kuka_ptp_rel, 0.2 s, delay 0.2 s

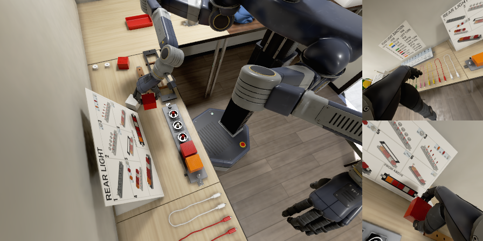R joints 44 94 -99 112 52 -81 95, 492 -181 125, 0 0 -100, 93 -37 0, 52, tips 16 13 124, 24 80 125, 6 80 125, -10 42 56, -22 42 51. L joints -5 110 74 101 -75 -106 -92, 401 437 299, 0 0 -100, -100 0 0, 96, tips 15 12 123, 21 -106 124, 4 -106 125, -13 -107 122, -28 -104 102. Torso joints 541. Base. Camera 693 272 792, -33 -36 -87, -79 61 4

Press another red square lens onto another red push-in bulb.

R: PTP_REL {A1 -9.29, A2 -2.55, A3 -0.88, A4 -2.45, A5 -1.67, A6 -3.58, A7 4.65}
R: GRIP(37.2)
L: PTP_REL {A1 -0.06, A2 -1.11, A3 1.20, A4 1.13, A5 1.00, A6 0.76, A7 -1.03}
SET_torso({t1 11.1})
